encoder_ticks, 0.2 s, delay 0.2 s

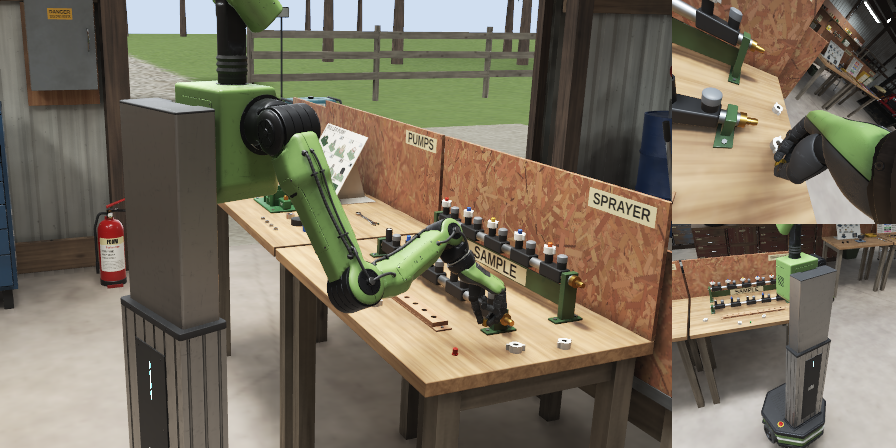R joints 2 29 106 -84 54, 470 -383 75, 1 0 -100, 65 -76 0, 4, tips 15 37 125, 24 55 125, 6 58 126, -10 41 61. Torso joints 810. Base. Camera -865 -1398 743, 63 73 -27, 76 -65 2
2072,2383,3248,1093,2668,4,15,37,125,24,55,125,6,58,126,-10,41,61,810,0,0,2048

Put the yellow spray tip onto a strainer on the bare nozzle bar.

2137,2289,3270,1089,2464,0,14,42,123,24,54,124,6,54,124,-10,41,60,810,0,0,2048
